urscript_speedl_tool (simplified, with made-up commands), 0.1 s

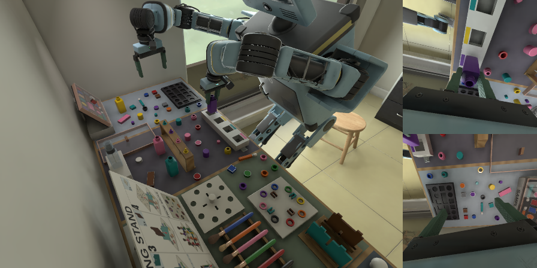R -230 431 889, 1 100 0, -76 0 -65, 110. L 31 555 822, -8 99 14, -86 1 -52, 35. Base. Camera 666, -2 68 73, 100 3 0

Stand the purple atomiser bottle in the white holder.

right: speedl(in_tool([0.000, 0.000, 0.000, 0.00, 0.00, 0.00]), a=5)
right: rq_move(0)
left: speedl(in_tool([-0.055, 0.009, 0.010, 0.02, 0.10, 0.04]), a=5)
left: rq_move(189)
set_base([0.000, 0.000, 0.00])
